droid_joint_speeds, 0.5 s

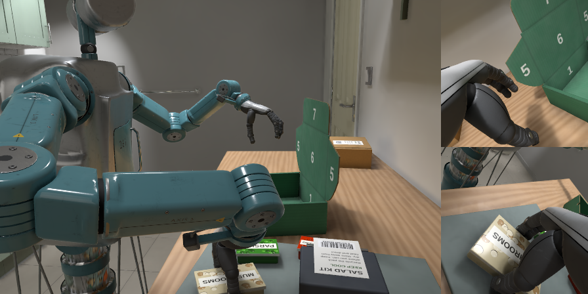R joints 32 74 -35 100 111 -78 -86, 370 -364 875, 0 0 -100, -14 99 0, 67, tips 15 6 124, 21 88 126, 4 88 125. L joints 46 43 -21 109 65 -71 14, 546 201 1020, 9 -34 -93, -89 40 -24, 70, tips 15 -5 125, 21 -89 125, 4 -89 125. Torso joints 295. Base. Camera 336 -879 1230, 6 98 -21, 100 -7 -4

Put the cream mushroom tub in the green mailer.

[0.30, -0.16, 0.03, 0.14, -0.07, -0.19, 0.44, 0.48, 0.000, 0.006, 0.000, 0.000, -0.007, 0.000, 0.000, -0.006, 0.001, 0.00, 0.00, 0.00, 0.00, 0.00, 0.00, 0.00, 0.28, 0.000, 0.000, 0.000, 0.000, 0.000, 0.000, 0.000, 0.000, 0.000, 0.000, 0.000, 0.000, 0.000]
